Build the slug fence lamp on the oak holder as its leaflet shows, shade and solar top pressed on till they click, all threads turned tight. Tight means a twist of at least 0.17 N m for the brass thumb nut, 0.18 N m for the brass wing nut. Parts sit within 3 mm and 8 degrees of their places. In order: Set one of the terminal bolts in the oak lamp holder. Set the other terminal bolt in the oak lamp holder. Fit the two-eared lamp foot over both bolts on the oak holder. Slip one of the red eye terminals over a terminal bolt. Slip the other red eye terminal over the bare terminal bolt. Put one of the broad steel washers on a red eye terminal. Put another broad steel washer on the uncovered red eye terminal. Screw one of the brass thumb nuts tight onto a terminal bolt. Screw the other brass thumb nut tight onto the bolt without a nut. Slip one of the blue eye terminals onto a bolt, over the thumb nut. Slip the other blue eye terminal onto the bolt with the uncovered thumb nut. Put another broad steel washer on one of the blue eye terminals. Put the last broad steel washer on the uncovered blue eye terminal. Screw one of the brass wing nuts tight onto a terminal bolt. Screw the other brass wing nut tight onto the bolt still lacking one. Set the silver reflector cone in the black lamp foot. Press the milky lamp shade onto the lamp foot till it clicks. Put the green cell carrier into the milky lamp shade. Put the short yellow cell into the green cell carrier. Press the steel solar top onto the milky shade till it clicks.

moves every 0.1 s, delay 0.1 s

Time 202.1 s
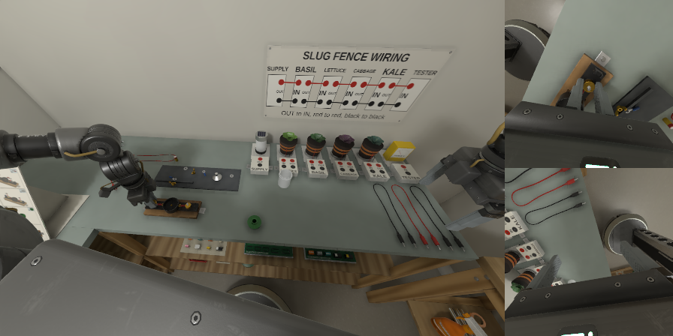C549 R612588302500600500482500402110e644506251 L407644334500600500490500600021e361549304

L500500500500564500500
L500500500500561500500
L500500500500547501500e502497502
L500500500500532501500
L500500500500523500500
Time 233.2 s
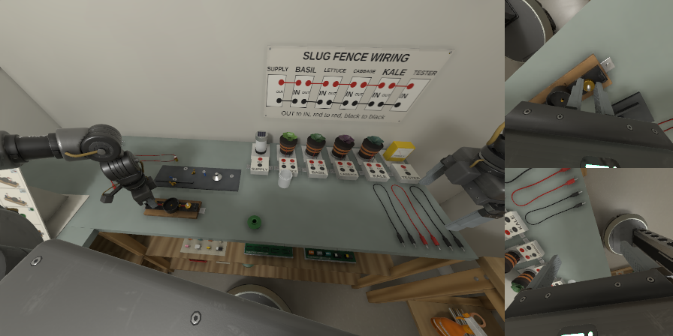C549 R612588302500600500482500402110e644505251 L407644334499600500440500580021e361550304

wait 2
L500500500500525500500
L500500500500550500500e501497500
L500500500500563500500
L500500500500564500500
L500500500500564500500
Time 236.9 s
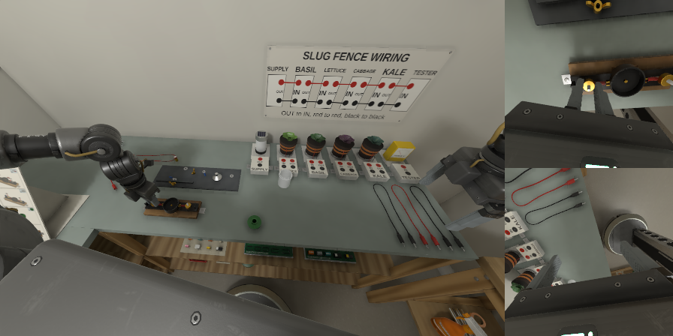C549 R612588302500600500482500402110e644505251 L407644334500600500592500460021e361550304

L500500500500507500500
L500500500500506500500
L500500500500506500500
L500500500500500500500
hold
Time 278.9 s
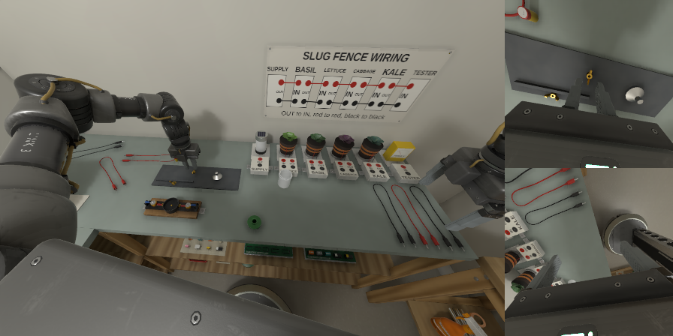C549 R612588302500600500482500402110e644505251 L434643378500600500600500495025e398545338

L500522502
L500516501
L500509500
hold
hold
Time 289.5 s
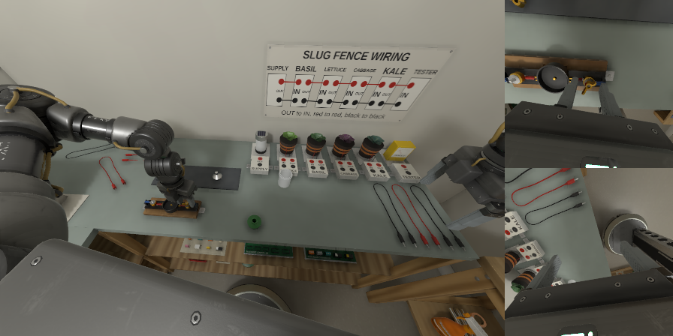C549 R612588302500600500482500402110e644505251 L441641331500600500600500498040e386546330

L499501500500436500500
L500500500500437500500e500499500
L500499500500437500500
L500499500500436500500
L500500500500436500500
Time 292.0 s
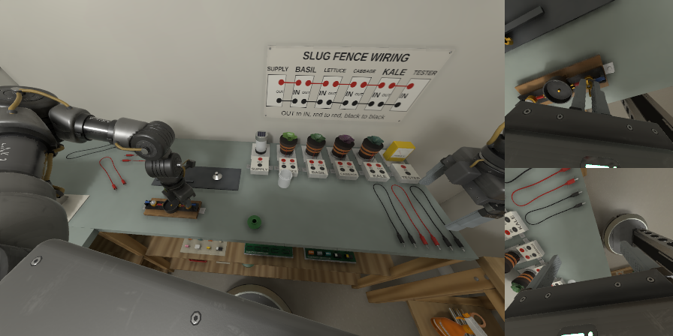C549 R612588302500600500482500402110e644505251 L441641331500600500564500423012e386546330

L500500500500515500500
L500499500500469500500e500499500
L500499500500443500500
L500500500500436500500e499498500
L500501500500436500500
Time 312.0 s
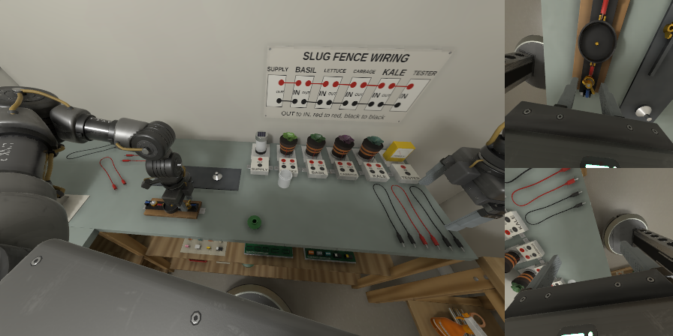C549 R612589302500600500482500402110e644505251 L441642331500600500534500594036e386548330

L500500500500563500500e501500500
L500500500500564500500
L500500500500564500500
L500500500500563500500e499499500
L500500500500563500500
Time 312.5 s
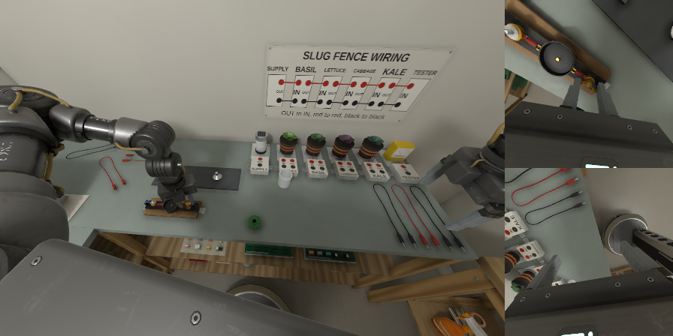C549 R612588302500600500482500402110e644505251 L441641331500600500599500512030e386547330

L500500500500564500500
L500500500500564500500e499498500
L500500501500564500500
L500500501501564500500
L500500500501556500510
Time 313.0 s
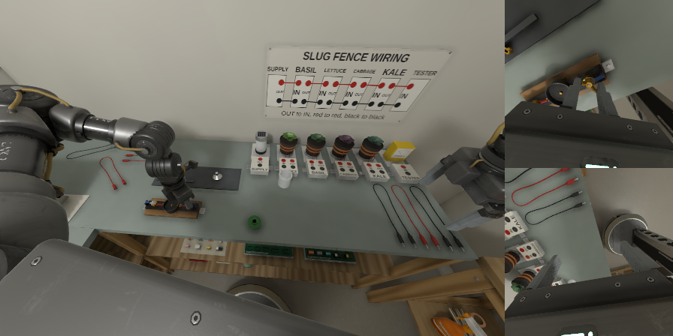C549 R612588302500600500482500402110e644505251 L441641331500600500554500416030e386547330

L500500500500515500500e500499500
L500500500500469500500
L500500500500442500500
L500500500500436500500e500500500
L500500500500436500500
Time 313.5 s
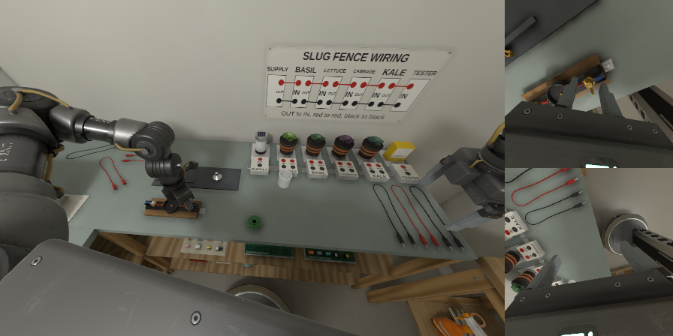C549 R612588302500600500482500402110e644505251 L441641331500600500584500445040e386547330

L500500500500436500500e502497501
L500500500500436500500
L500499500500436500500
L500500500500436500500
L500500500500436500500e500498500
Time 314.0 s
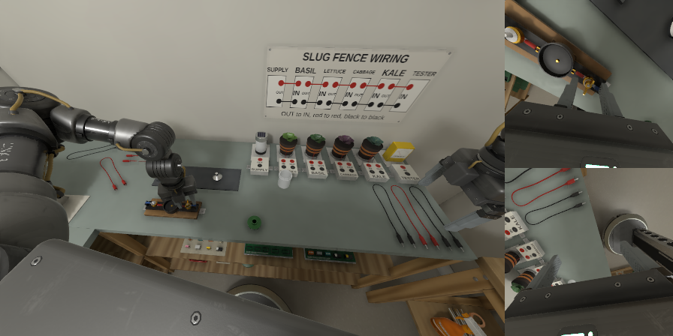C549 R612589302500600500482500402110e644505251 L441641331500600500586500551040e386548330

L500500500500436500500
L500499499500436500500
L500499499500436500500
L500501500500440500500e502499501
L500500500500461500500
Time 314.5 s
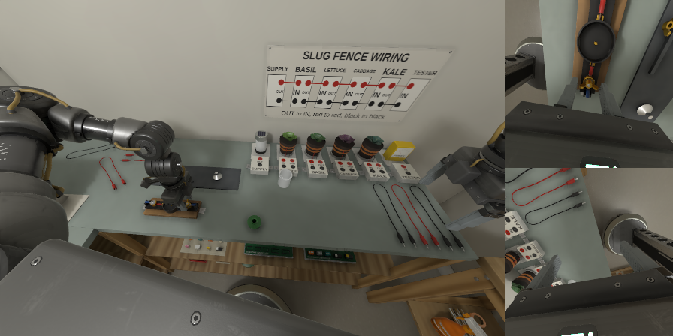C549 R612588302500600500482500402110e644505251 L441641331500600500494500600040e386547330

L500500500500484500500
hold
L500500500
hold
L500500500500513500460
L500500500500537500500
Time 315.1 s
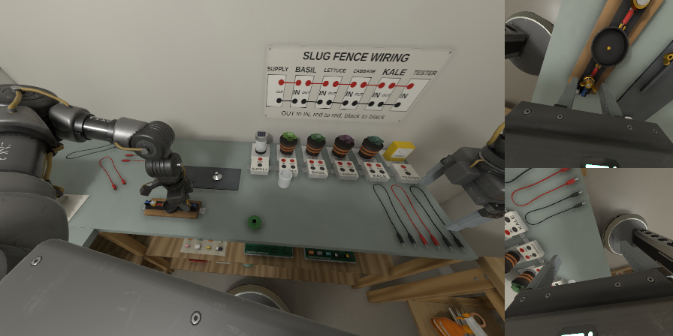C549 R612588302500600500482500402110e644505251 L441641331500600500481500598040e386546330

L500500500500555500500
L500500500500562500500
L500500500500564500500e502497501
L500500500500564500500
L500500500500564500500
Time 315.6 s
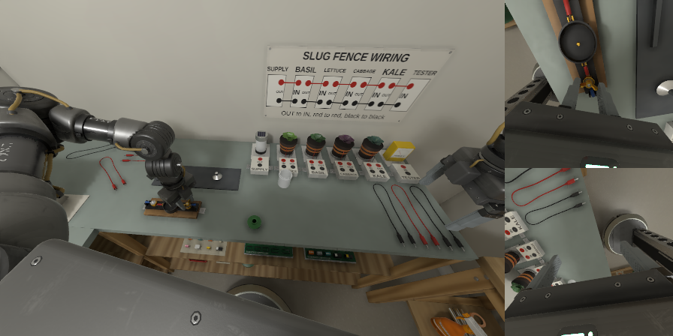C549 R612588302500600500482500402110e644505251 L441641331500600500571500571032e386547330

L500500500500563500500
L500500500500564501500
L500500500501564501500e503497502
L500500500501555501500
L500500500500540501500
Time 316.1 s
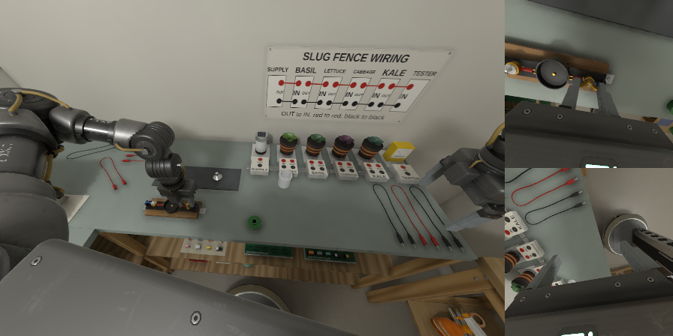C549 R612588302500600500482500402110e644505251 L441641331501600500595500470032e386547330

L500500500500486500500
L500500500500473499500
hold
hold
hold
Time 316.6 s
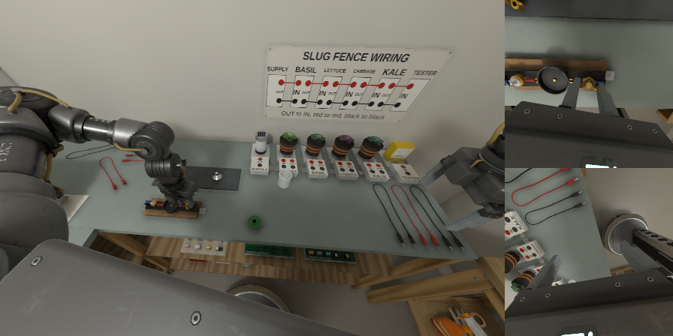C549 R612588302500600500482500402110e644505251 L441641331500600500596500472032e386547330

L500500500500499500505
hold
hold
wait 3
L500489500
L498479502500497500490
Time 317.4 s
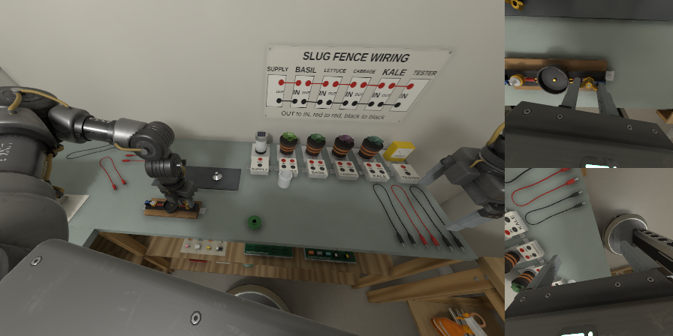C549 R612588302500600500482500402110e644505251 L441641331500600500596500473032e385547330

L491479512500482499500
L484486522500466500500e484489488
L476493528499454501500e486494488
L468499530499450502500e486498488
L462504531498448503500e490502491
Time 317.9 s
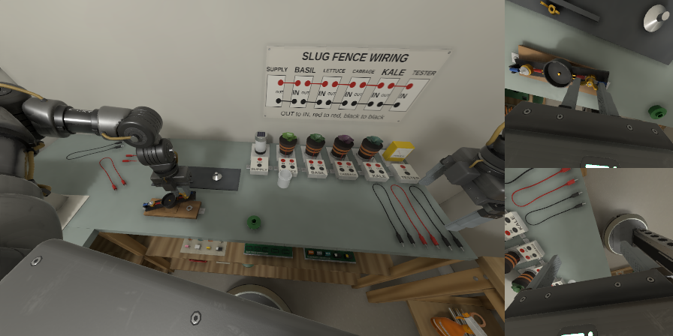C549 R611589302499600500482500402110e643506251 L435633341504600501598496520032e377543324

R494498501 L455507528497448504500e490504492
L451509525496447504500e493503494
R493497500 L451511520495449504500
L456517515495453504500
L465523509495461504500
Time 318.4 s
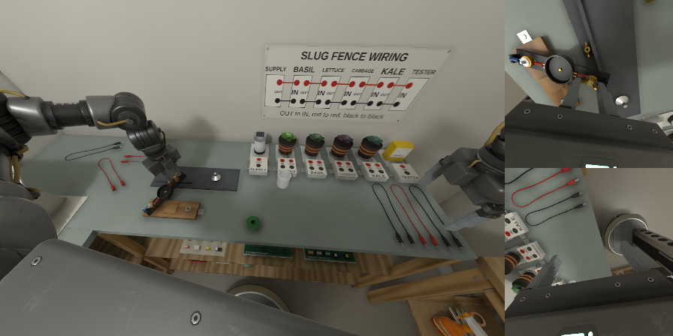C549 R611589302499600500482500402110e643505251 L421632359504600504546495588031e373544319

R498497497 L478528500495477503500
L488529492
R500498496 L493523487496498502500
R499498495
hold
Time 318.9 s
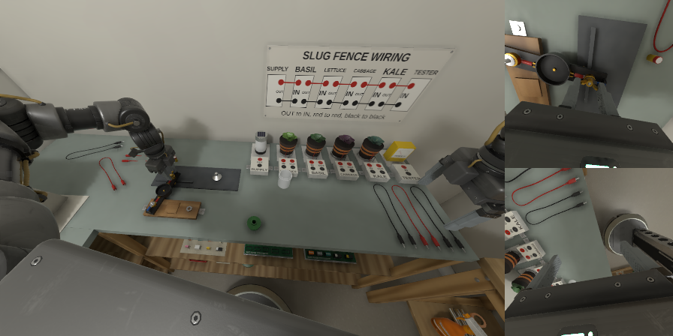C549 R611589302500600500482500402110e643505250 L416640365501600505520495598031e375547321

hold
hold
hold
hold
hold
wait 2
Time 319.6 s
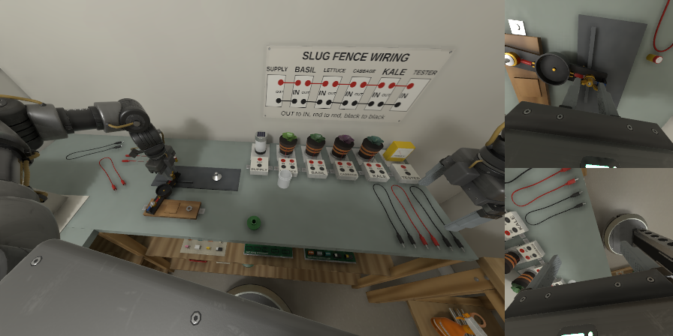C549 R611589302500600500482500402110e643505251 L416640365502600505520495598031e375547321

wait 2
L492509485
L493508487
L494507489
L495505490
L495504491
L495503492
hold
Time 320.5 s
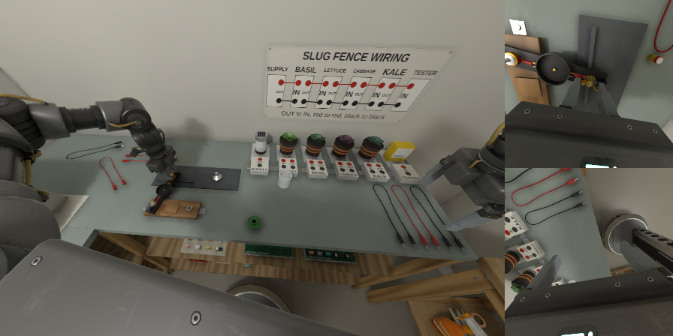C549 R612588302500600500482500402110e644505251 L416640365502600504520496598031e376547322

hold
hold
L497502493
L498501495
L498500496
L499499498
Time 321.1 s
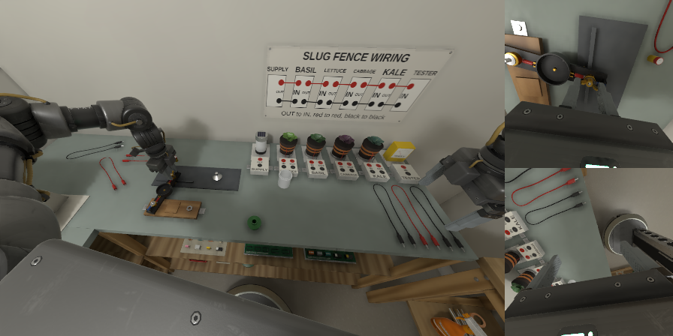C549 R612588302500600500482500402110e644505251 L417640366501600503520497598031e377547323

L499499498
L499498499
hold
hold
hold
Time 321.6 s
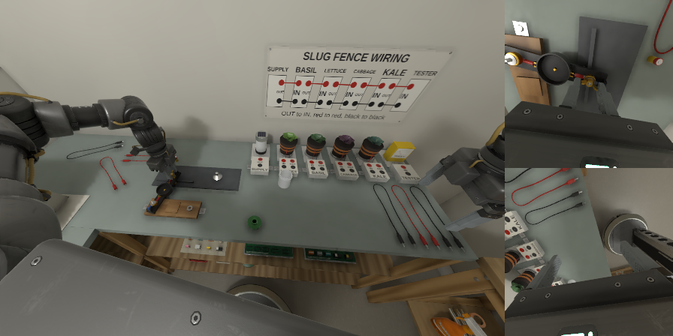C549 R612588302500600500482500402110e644505251 L417639366501600502520498598031e378547324

L500500499501501501500
L500500499503500501500
L500499499503500500500
hold
L502500499501502500500
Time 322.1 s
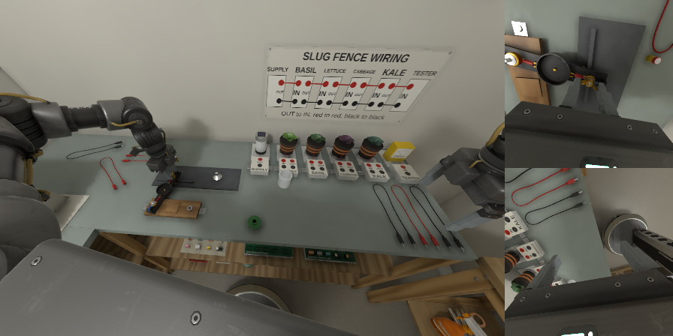C549 R612588302500600500482500402110e644505251 L417639366500600504520496598031e377547323

L504501499500505500500
L507501498500507500500
L510500496500509500500
L513499495501512500500
L514500493501514500500
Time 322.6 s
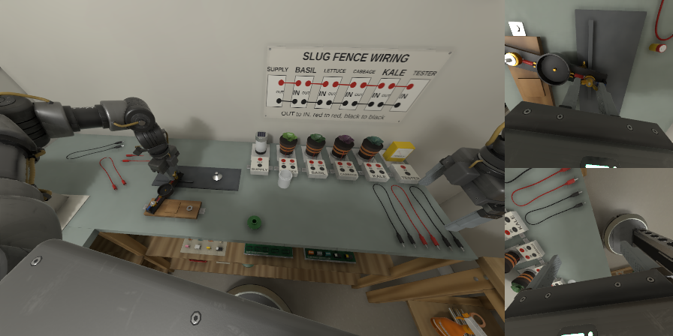C549 R612588302500600500482500402110e644505251 L421639364500600504533496594031e378547324

L515500492500515500500e505497504
L515500491500515500500e505496504
L513500491500514499500
L512499491500512499500
L509500493500509500500
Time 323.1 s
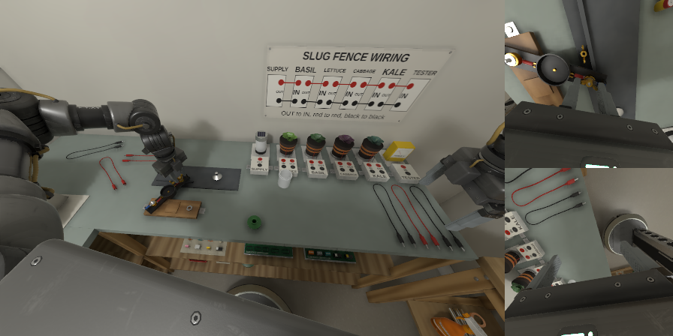C549 R612588302500600500482500402110e644505251 L428639360502600504555496584031e380546326

L506500495500506500500
L503500498500503500500
hold
hold
hold
L502500497500503499500
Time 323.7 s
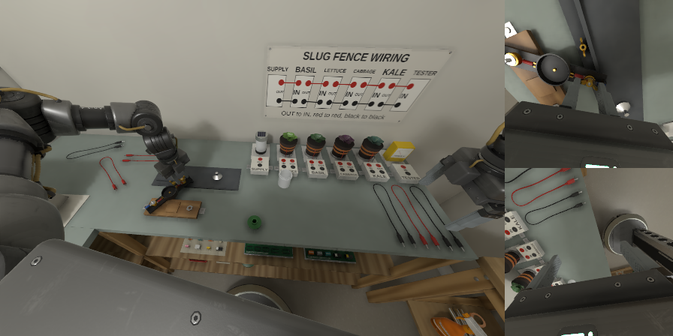C549 R612588302500600500482500402110e644505251 L429639359502600504559496580031e381546327

L505500495500507499500
L508500491500511500500
L510500488501513500500
L512499486500515500500
L512500484500517499500
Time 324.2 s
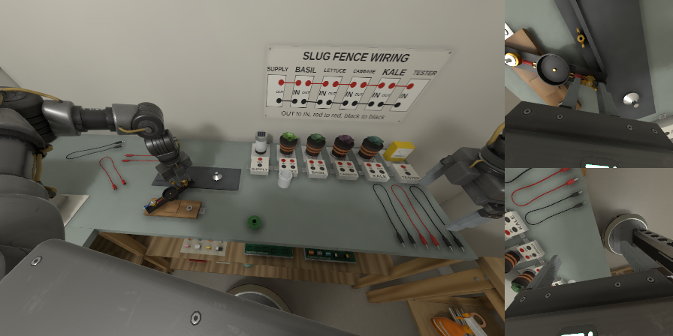C549 R612588302500600500482500402110e644505251 L433639354502600504573496568031e382546327

L511500483500517499500
L510500483500517500500
L509500482500517500500e503497502
L508500482500517500500
L507500481499517499500
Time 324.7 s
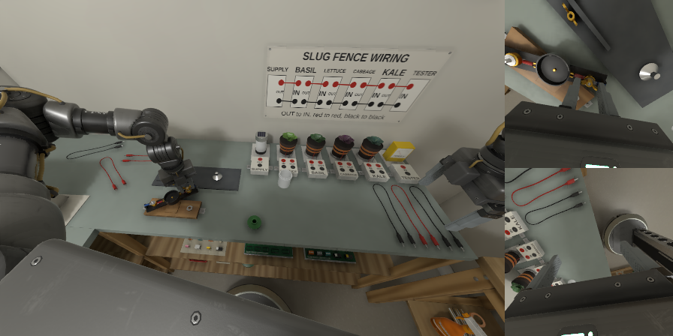C549 R612589302500600500482500402110e644505251 L438640346503600503590496543031e383546328

L506500480499517500500
L504499481500516499500
L503499482500515499500
L502499484500514500500
L501500485499513500500
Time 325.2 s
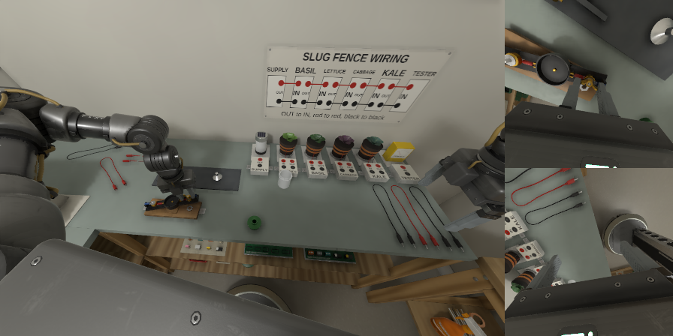C549 R612589302500600500482500402110e644506251 L440640336504600502599495516031e383546328

L500500487499511500500
L500500489500510500500
L500500490500508500500
L500500492500506500500
L500499495500504500500
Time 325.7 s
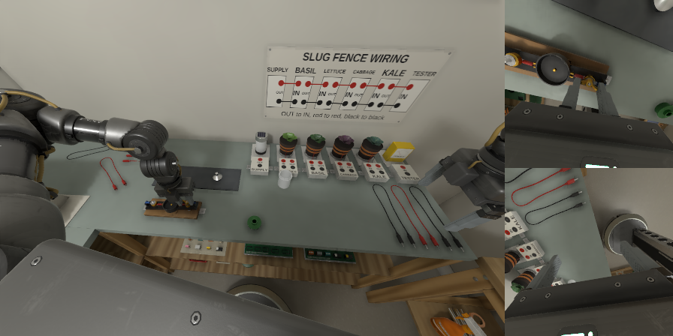C549 R612589302500600500482500402110e644506251 L440640331504600501600496499031e382547327

L500499497500503500500
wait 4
L500500500500500500500
hold
hold
hold
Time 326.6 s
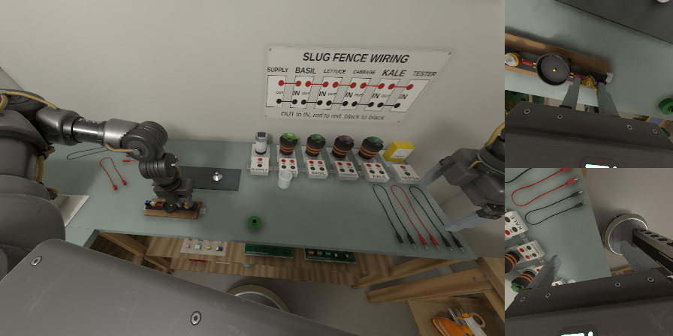C549 R612589302500600500482500402110e644506251 L440640330504600501600496497031e382547327

L501501500500500501500
hold
L501502500500500501500
L501501500500500501500
L501502499500501501500
L501501500500500501500
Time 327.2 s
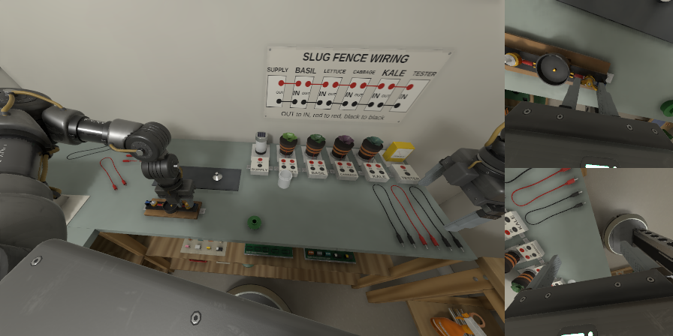C549 R612589302500600500482500402110e644506251 L441641330502600501600498497031e384547329

L501502500500500502500
Le508497505
L500500500500500500500
hold
hold
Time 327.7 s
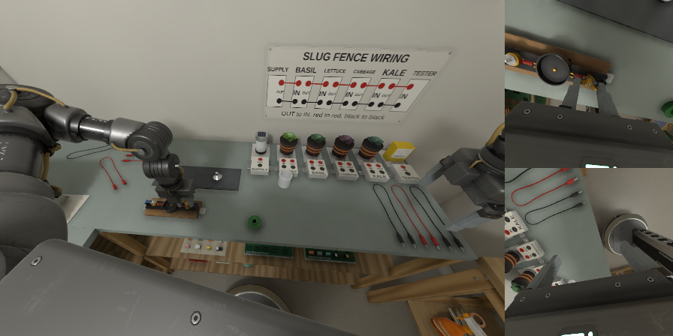C549 R612588302500600500482500402110e644505251 L440640330501600501600499497031e385546329

hold
hold
hold
L500499500502501501500e501503501
L500499500503501501500
L500499500503501501500
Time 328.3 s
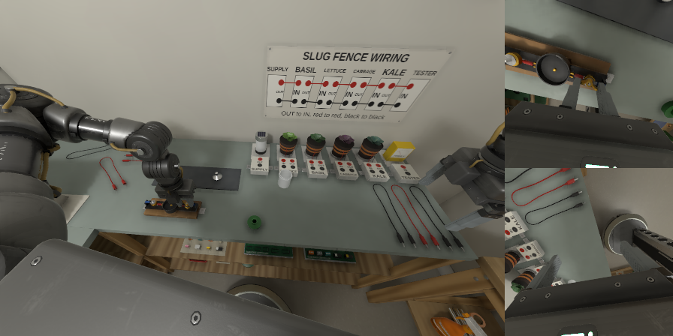C549 R612588302500600500482500402110e644505251 L441640330501600502600499497031e385547329

L500499500503500501500
hold
L500500500
L500500500501501501500
hold
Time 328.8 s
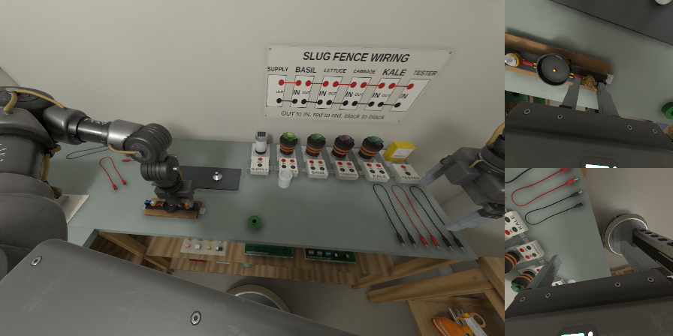C549 R612588302500600500482500402110e644505251 L441640330501600505600499498031e385547329

hold
hold
L500501500
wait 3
L500502501500504501500
L500502501500508501500
L500501500500511501500
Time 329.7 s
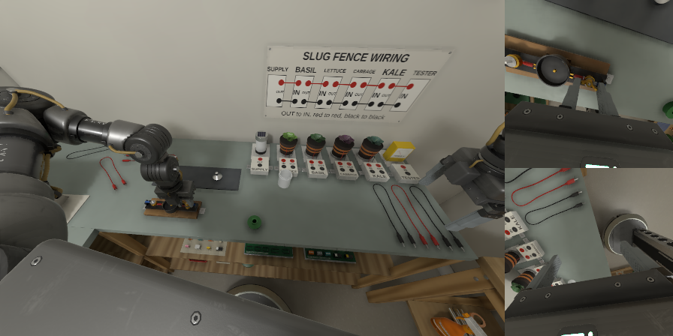C549 R612588302500600500482500402110e644505251 L441640330501600506600499493031e385547329

L500501500500511501500
L500500500500500500500
hold
hold
hold
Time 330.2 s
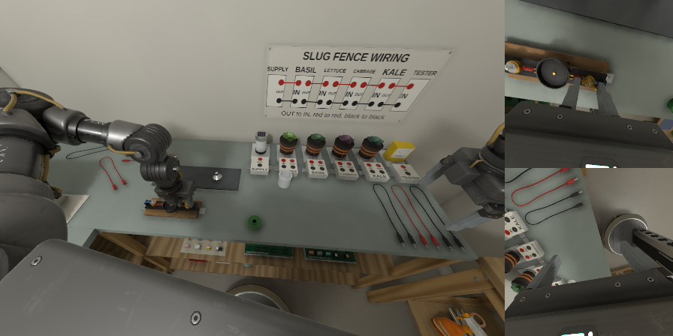C549 R612588302500600500482500402110e644505251 L440640330501600506599499489031e384547329

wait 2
L500501500
L501504500
L501506500
L500507499
L500507499
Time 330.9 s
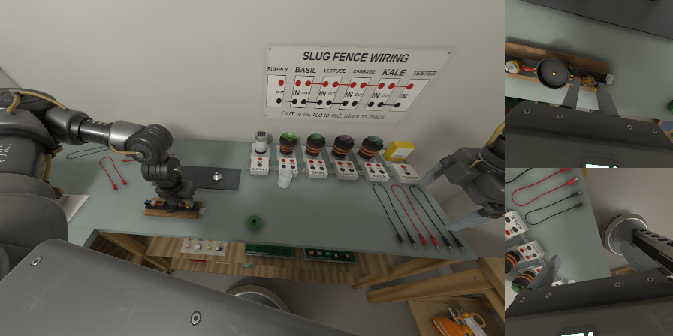C549 R612588302500600500482500402110e644505251 L441641331501600506600500490031e385548330

L499505500
L499506500
L499507500
L499508500
hold
